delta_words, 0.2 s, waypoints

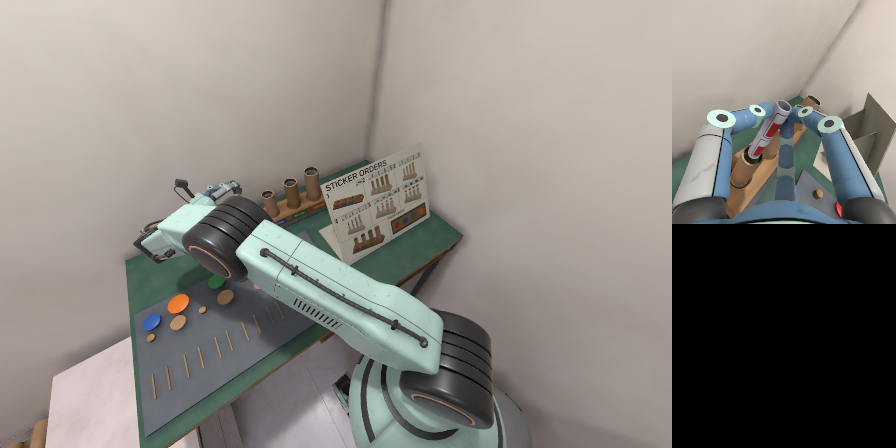R -322 474 536, 45 7 89, 89 5 -45, 15, tips 0 -23 147, 8 8 148, -8 9 150. Base. Camera 700, 0 77 63, 100 0 0

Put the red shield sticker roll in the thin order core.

R down 6 close 14t500513494i496490496m501495499
